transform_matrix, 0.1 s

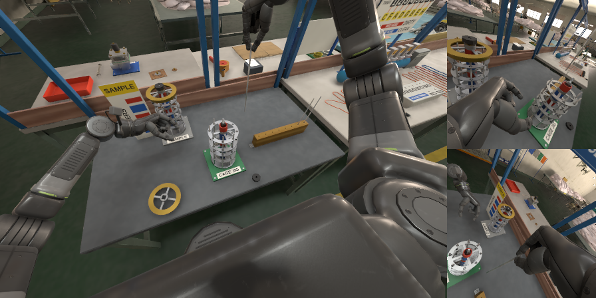R 494 -279 504, 4 3 -100, 81 58 5, 0, tips 15 38 124, 17 54 126, 7 44 67, -10 41 60, -22 41 54. L 499 14 242, -41 -71 -58, -87 50 0, 29, tips 15 -16 125, 15 -76 125, 6 -44 74, -10 -40 66, -21 -39 60. Base. Head -21 54. Camera 66 -27 685, 53 -21 -82, -36 -93 0
right matrix: -0.579 0.814 0.042 0.494 0.815 0.578 0.030 -0.279 0.000 0.052 -0.999 0.504; gripper: 0.000; thumb: 0.015 0.038 0.124; index: 0.017 0.054 0.126; middle: 0.007 0.044 0.067; ring: -0.010 0.041 0.060; little: -0.022 0.041 0.054
left matrix: -0.285 -0.868 -0.407 0.499 -0.501 0.497 -0.708 0.014 0.817 0.002 -0.577 0.242; gripper: 0.029; thumb: 0.015 -0.016 0.125; index: 0.015 -0.076 0.125; middle: 0.006 -0.044 0.074; ring: -0.010 -0.040 0.066; little: -0.021 -0.039 0.060
base: 0.000 0.000 0.000
head: -0.367 0.949

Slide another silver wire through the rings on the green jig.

right matrix: -0.580 0.813 0.043 0.496 0.814 0.579 0.032 -0.237 0.001 0.054 -0.999 0.504; thumb: 0.016 0.045 0.123; index: 0.017 0.047 0.123; little: -0.021 0.040 0.054
left matrix: -0.285 -0.868 -0.407 0.499 -0.501 0.497 -0.708 0.015 0.817 0.002 -0.577 0.242; ring: -0.010 -0.040 0.065
